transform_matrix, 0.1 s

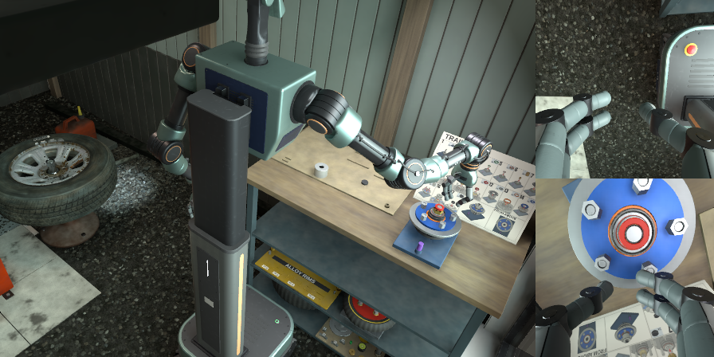R 512 -577 1026, 0 0 -100, 33 94 0, 24, tips 0 -21 146, 12 20 147, -12 20 147. L 104 330 659, -2 12 -99, -8 -99 -12, 30, tips 0 24 145, 12 -23 147, -12 -23 147. Base. Camera -889 -731 2028, 64 45 -62, 61 -79 6
right matrix: -0.943 0.334 -0.004 0.512 0.334 0.943 0.005 -0.577 0.006 0.003 -1.000 1.026; gripper: 0.024; thumb: 0.000 -0.021 0.146; index: 0.012 0.020 0.147; middle: -0.012 0.020 0.147
left matrix: 0.996 -0.084 -0.017 0.104 -0.081 -0.989 0.122 0.330 -0.027 -0.121 -0.992 0.659; gripper: 0.030; thumb: 0.000 0.024 0.145; index: 0.012 -0.023 0.147; middle: -0.012 -0.023 0.147
base: 0.000 0.000 0.000

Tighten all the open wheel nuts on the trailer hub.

right matrix: -0.999 0.043 -0.002 0.517 0.043 0.999 -0.003 -0.567 0.002 -0.003 -1.000 1.025
left matrix: 0.996 -0.084 -0.017 0.104 -0.081 -0.989 0.122 0.330 -0.027 -0.120 -0.992 0.659; thumb: 0.000 0.024 0.146
